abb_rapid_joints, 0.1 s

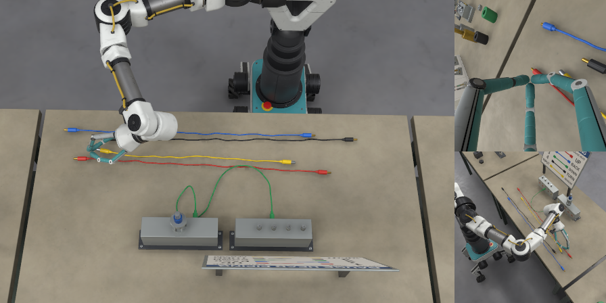R joints 108 72 -101 96 -135 108 109, 535 -632 72, -3 -77 -64, 2 64 -77, 3, tips 0 -8 199, 7 4 199, -7 4 200. Torso joints 221. Base. Camera 1305 -237 1703, -43 1 -90, -2 100 2
MoveAbsJ [108.5,71.6,-100.7,95.6,-134.8,107.8,109.1], vmax, fine, tool0;
g_MoveTo 3.5;
Set_thumb [0.0,-8.1,199.2];
Set_index [7.2,3.7,199.3];
Set_middle [-7.1,4.0,199.7];
Set_torso [220.9];
Set_base [0.0,0.0,0.0];

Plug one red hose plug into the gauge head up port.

MoveAbsJ [107.5,71.7,-100.9,95.0,-135.1,106.5,109.5], vmax, fine, tool0;
g_MoveTo 21.1;
Set_thumb [0.0,-19.1,199.2];
Set_index [16.2,9.7,199.3];
Set_middle [-16.1,9.0,199.7];
Set_base [0.0,-0.1,0.0];
